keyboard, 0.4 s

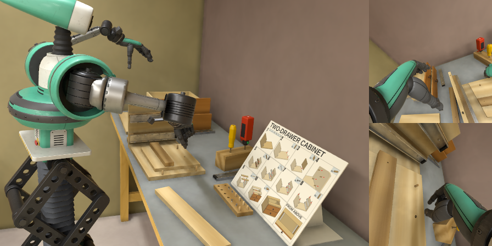R 33 562 1483, 33 94 0, 22 -8 97, 5, tips 15 32 124, 16 61 125, 6 44 74, -10 41 65, -22 39 59. L -201 232 1684, 31 95 -1, -82 26 -52, 96, tips 15 12 123, 21 -106 124, 4 -106 125, -13 -107 122, -28 -104 102. Base. Camera 646, 2 30 95, 100 -5 0

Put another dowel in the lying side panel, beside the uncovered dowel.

R> d46 f3 s83 z2 middle 0 0 1
